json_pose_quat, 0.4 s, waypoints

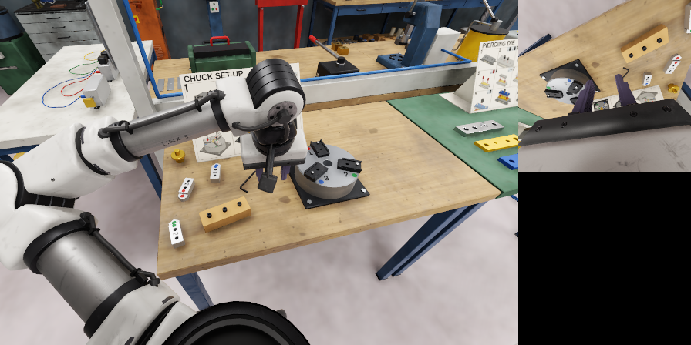R 567 -127 223, 25 -10 -96, 16 99 -6, 38. Base. Head -14 46. Camera 249 -19 578, 67 -17 -72, -24 -97 0
{"arm": {"position": [0.567, -0.127, 0.223], "rotation": [0.130, 0.074, 0.988, -0.040], "gripper": 0.038}, "base": [0.000, 0.000, 0.000], "head": [-0.243, 0.802]}

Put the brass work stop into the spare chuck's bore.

{"arm": {"position": [0.680, -0.039, 0.206], "rotation": [0.173, 0.012, 0.985, -0.011]}}
